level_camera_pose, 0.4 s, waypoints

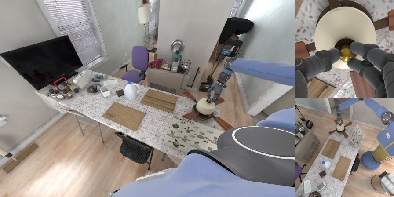R 602 707 675, 0 100 0, 11 0 -99, 13, tips 0 -19 175, 15 18 177, -15 16 176. Base. Head -23 46. Camera 1698, 0 72 69, 100 1 0
R650677419500600500511500401013t500500500i500500500m500500500 B500500500 E500500

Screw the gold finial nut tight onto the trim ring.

R651677418500600499438499421000t500517493i500487495m500490496 E501500
